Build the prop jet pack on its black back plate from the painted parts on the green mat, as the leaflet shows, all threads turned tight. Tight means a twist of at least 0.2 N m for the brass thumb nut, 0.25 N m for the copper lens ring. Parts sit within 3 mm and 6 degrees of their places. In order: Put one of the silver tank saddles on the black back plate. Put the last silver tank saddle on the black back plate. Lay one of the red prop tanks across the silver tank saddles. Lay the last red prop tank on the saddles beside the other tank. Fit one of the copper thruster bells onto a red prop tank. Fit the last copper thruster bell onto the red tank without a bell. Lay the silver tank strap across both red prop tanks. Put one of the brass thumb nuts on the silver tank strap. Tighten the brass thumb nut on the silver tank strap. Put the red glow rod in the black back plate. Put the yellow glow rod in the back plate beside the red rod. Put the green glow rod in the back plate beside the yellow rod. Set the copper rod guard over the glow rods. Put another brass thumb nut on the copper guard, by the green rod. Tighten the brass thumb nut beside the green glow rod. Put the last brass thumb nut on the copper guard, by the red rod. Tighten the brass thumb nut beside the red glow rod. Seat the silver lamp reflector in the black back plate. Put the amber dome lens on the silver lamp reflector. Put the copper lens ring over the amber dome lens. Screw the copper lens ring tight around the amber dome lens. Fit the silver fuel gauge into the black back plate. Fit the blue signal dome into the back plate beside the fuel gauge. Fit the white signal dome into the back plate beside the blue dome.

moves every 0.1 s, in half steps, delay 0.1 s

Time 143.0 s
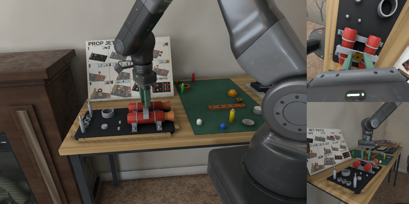C527 R490591418500600500458500591034e521458371

R501498497501396502500
R502498499501398502500
R504498499502398499500
R504498499502396499500
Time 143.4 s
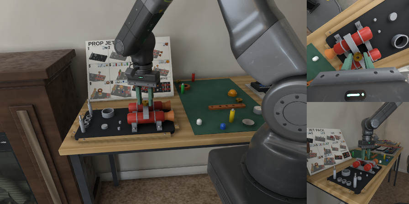C527 R490591418500600500406500534034e521458371

R502498499500404500500
R502498499500440500500
hold
hold
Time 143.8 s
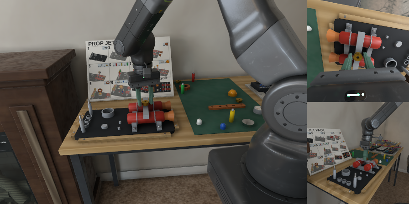C527 R490591418500600500405500469034e521458371

hold
R502498499500500500466
hold
hold
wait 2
